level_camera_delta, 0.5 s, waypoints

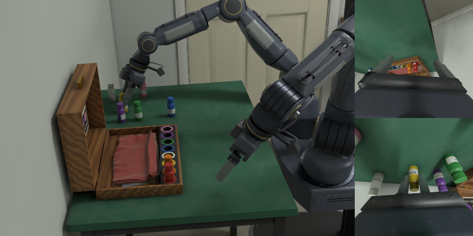R -231 691 1502, -45 88 -16, 34 0 -94, 25. L 95 624 957, -46 85 25, -48 0 -87, 110. Base. Camera 734, -3 46 89, 100 6 0

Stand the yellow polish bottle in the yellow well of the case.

R507437497500497500496 L500500500 B500500500
